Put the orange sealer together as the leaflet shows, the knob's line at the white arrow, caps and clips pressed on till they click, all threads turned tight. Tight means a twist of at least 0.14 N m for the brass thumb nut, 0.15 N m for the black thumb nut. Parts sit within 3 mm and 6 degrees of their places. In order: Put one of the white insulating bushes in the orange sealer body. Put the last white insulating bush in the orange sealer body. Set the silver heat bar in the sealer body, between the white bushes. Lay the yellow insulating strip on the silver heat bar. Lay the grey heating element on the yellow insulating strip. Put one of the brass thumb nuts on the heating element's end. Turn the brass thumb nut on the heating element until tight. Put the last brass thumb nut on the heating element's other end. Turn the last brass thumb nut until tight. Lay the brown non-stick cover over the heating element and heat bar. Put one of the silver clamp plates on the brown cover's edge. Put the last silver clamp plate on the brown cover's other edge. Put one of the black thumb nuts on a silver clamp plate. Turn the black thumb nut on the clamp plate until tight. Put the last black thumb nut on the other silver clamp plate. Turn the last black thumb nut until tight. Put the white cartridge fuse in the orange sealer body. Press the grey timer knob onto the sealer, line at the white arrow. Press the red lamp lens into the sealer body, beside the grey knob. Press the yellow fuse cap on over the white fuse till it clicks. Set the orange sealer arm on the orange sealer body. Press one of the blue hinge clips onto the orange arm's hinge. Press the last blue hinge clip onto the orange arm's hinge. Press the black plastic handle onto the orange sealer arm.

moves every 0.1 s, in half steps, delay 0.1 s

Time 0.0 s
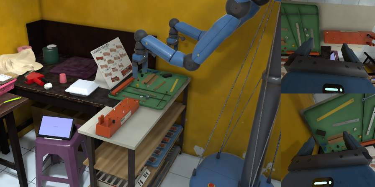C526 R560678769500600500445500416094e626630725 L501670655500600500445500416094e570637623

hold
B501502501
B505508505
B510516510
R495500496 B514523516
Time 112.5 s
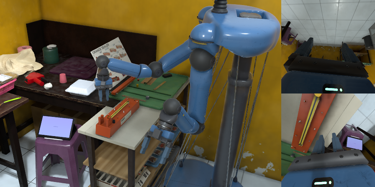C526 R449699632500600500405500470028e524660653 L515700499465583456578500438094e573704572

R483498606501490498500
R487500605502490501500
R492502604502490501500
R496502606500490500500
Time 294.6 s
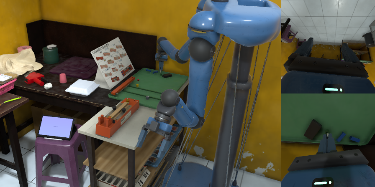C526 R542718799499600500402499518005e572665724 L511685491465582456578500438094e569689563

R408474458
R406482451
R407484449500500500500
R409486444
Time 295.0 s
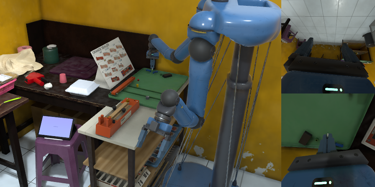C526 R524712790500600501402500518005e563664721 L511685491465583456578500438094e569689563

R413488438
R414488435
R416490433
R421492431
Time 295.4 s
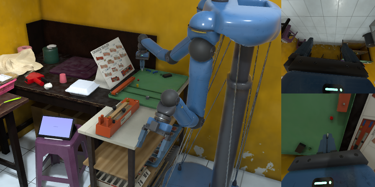C526 R504709777500600501402500518005e554663716 L511685491465583456578500438094e569689563

R423492425
R427492420
R429492419
R433494415
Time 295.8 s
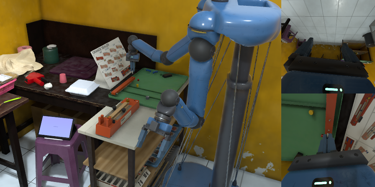C526 R486708760500600501402500518005e546662709 L511685491465583456578500438094e569689563

R436494412
R441494410
R445494409
R450494408
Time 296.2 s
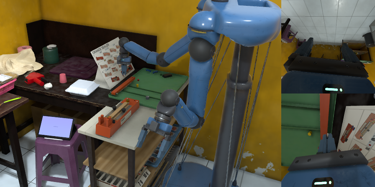C526 R472706741500600501402500518005e539662700 L511685491465583456578500438094e569689563

R453494405
R456494402
R460494401
R465494399
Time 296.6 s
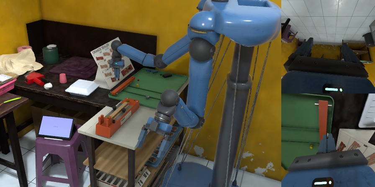C526 R461705720500600501402500518005e534662690 L511685491465583456578500438094e569689563

R470496398
R474496397
R477494396
R482494393
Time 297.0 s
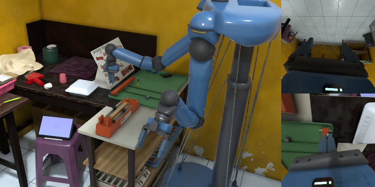C526 R454704697500600501402500518005e531661680 L511685491465583456578500438094e569689563

R486496393
R490496394
R494496395
R501496393
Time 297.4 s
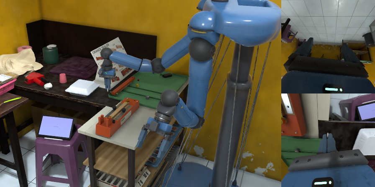C526 R450703673500600501402500518005e529661669 L511685491465583456578500438094e569689563

R505496392
R509494392
R513494393
R517496394500498500500
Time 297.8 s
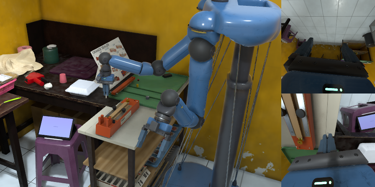C526 R451702649500600501402500518005e529660658 L511685491465583456578500438094e569689563

R521496395
R525496397
R528496398
R534496400
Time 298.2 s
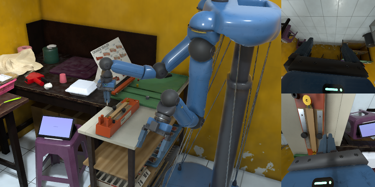C526 R456702625500600501401500517005e531660647 L511685491465583456578500438094e569689563

R537496403
R536498415
R531500430
R523502448498500499500
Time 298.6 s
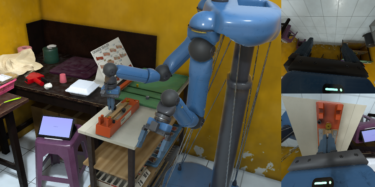C526 R463701604500600501401500517005e534659637 L511685490465583456578500438094e569689563

R515504467
R507508485
R503510497
R502510501
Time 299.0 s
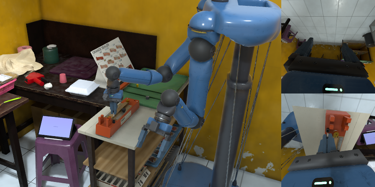C526 R467702596500600501401500517005e535659634 L511685490465583456578500438094e569689563

R500510500
R500508500
R500504500
hold
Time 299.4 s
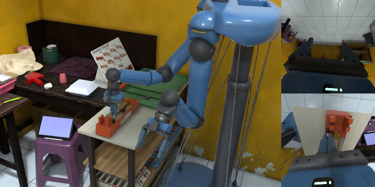C526 R467704596500600500401500517005e536659634 L511685491465583456578500438094e569689563

hold
R500500500
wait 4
R500504500
R500510500499500502500
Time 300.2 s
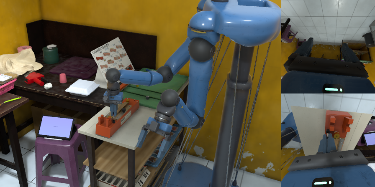C526 R467705596500600500401500517005e536660634 L511685490465583456578500438094e569689563

R500512500
R500512500
R501512503
R501514503
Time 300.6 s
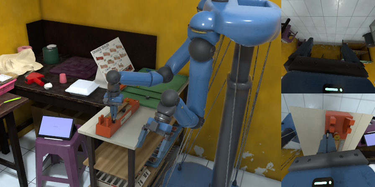C526 R467708596500600500401499517005e536660634 L511685491465583456578500438094e569689563

R500516500
R500516500
hold
R500502500
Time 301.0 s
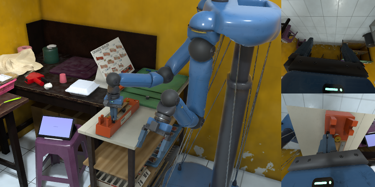C526 R467711596500600500401500517005e537661634 L511685491465583456578500438094e569689563

hold
hold
R500500500500500500510
R500500500500500500508
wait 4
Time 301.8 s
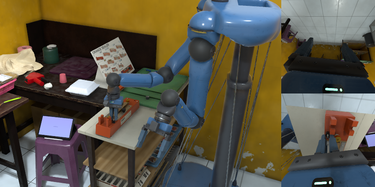C526 R467711596499600500401499517013e537661634 L511685491465583456578500438094e569689563

hold
hold
R500494500 L500496500
R500482500e500484500 L500484500e500484500
R500468500e500466500 L500466500e500466500
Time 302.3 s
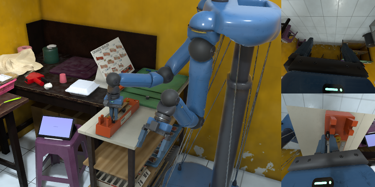C526 R467710596500600500401499517013e537661634 L511684491465583456578500438094e569689563

R502454501e500458500 L500454500e499458497
R502450501e500458500 L502450501e496458494
R500452500e500458500 L502450501e496460494
R500458500e500460500 L500458500e499460497
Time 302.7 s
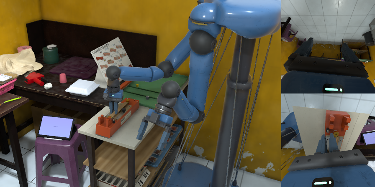C526 R467700596499600500401499517013e537652634 L511674491465582456578500438094e568681562

R500462500e500460500 L500462500e502460501
R500464500e500460500 L500464500e503460503
R500472500e502462501 L500472500e508460509
R502488501e501478503 Le508476509
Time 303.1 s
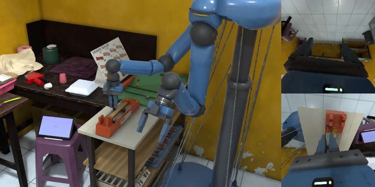C526 R467692596499600500401499517013e537643634 L511665490465582456578500438094e568672562

hold
hold
hold
hold
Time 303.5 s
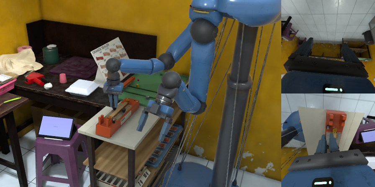C526 R467691596499600500401499517013e537641634 L511665491465583456578500438094e569669563

R512504523500502500500
R526512550500504500500
R537520575498506499500
R543522589498508499523
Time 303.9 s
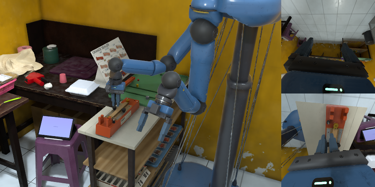C526 R470693603499600500402499519013e540645638 L511665490465583456578500438094e569669563

R548526593500510500500
R546526592503510499500
R546526592501510498500
R546524592500510500500
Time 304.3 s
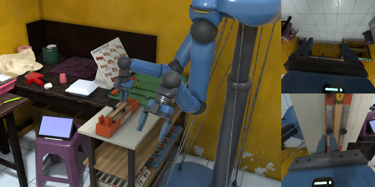C526 R481698624499600500404500526019e552657650 L511665491465583456578500438094e569669563

R546524592500508500500
R545524590501508498500
R545526590503510499500
R546526592503510499500
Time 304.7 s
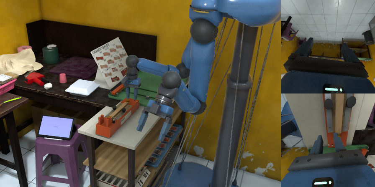C526 R491704644500600499406500533036e566664660 L511665491465583456578500438094e569669563

R546526592500508500500
R544524592500508500500
R546524592503510499500
R547524591503510499500
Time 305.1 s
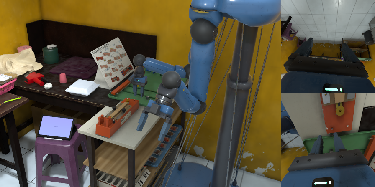C526 R501710665500600499408500540036e578668666 L511665490465583456578500438094e569669563

R545524590502508501500
R543524589500508500500
R540522580501508498500
R532518565503508499500
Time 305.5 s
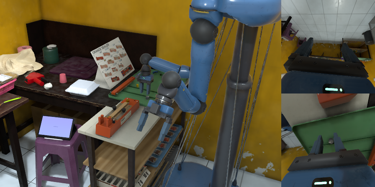C526 R511715685500600499411500546036e588669668 L511665490465583456578500438094e569669563

R523514547
R515510532502502501500
R507508517
R503508505
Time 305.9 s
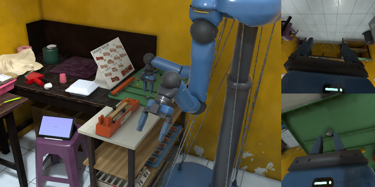C526 R516718694500600499413500549036e591669668 L511665491465583456578500438094e569669563

R500508500
R498506499
R500504500
R500504500
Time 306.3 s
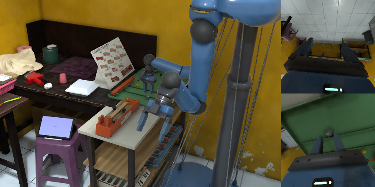C526 R516720694500600500413500549036e591669668 L511665490465583456578500438094e569669563

hold
hold
hold
R500500500
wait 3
R497514501500502500500
R496530501
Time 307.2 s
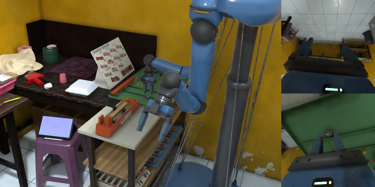C526 R516720694500600500413500548036e591669668 L511665490465583456578500438094e569669563

R496532501500502500500
R497528501
R500524500
R500518500
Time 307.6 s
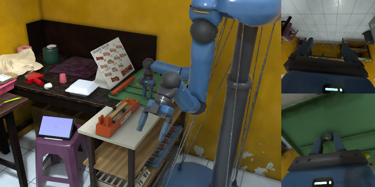C526 R515727695500600500413500550036e590669668 L511665491465583456578500438094e569669563

R500510500
hold
hold
R500500500500500500464
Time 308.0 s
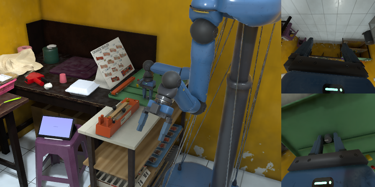C526 R515730695500600500413500550036e590669668 L511665490465583456578500438094e569669563

hold
hold
hold
hold
hold
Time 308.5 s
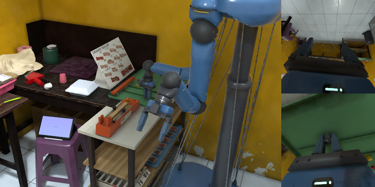C526 R515730695500600500413500550024e590669668 L511665490465583456578500438094e569669563

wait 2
R499478497
R495458490
R481452467500498500500
R466452443500496500500
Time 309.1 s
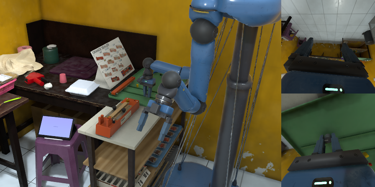C526 R514724693500600500413500550024e590669668 L511665491465582456578500438094e569669563

R456456427498494499500
R452460420498494499500
R450464419500494500500
R454466422498494499500
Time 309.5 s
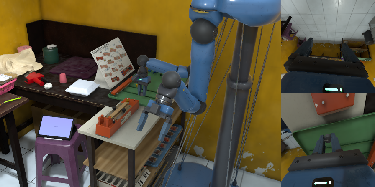C526 R504714676500600500411500546024e584668668 L511665490465583456578500438094e569669563

R459472430498496499500
R466476441500496500500
R476484457
R483490474498498499500
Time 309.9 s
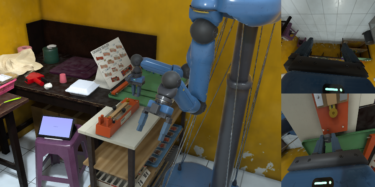C526 R495708662500600501410500543024e574667666 L511665490465583456578500438094e569669563

R492500487
R497508495
R500510500
R501508503
